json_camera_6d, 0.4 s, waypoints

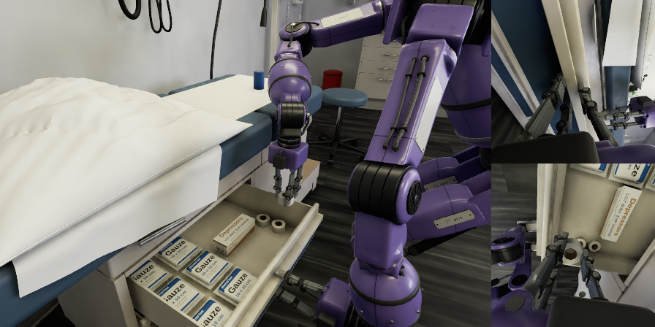R 120 90 893, 0 88 47, -83 -26 49, 31. L 92 290 732, -84 -26 48, 0 -88 -47, 19. Camera 693, 0 -88 -47
{"right": {"position": [0.120, 0.090, 0.893], "rotation": [-0.552, 0.393, -0.735, -0.834, -0.263, 0.485], "gripper": 0.031}, "left": {"position": [0.092, 0.290, 0.732], "rotation": [-0.548, 0.392, -0.739, 0.003, -0.882, -0.470], "gripper": 0.019}}

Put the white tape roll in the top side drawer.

{"right": {"position": [0.120, 0.183, 0.942], "rotation": [-0.553, 0.393, -0.735, -0.834, -0.264, 0.485], "gripper": 0.022}, "left": {"position": [0.091, 0.288, 0.731], "rotation": [-0.548, 0.394, -0.738, 0.001, -0.882, -0.471], "gripper": 0.000}}
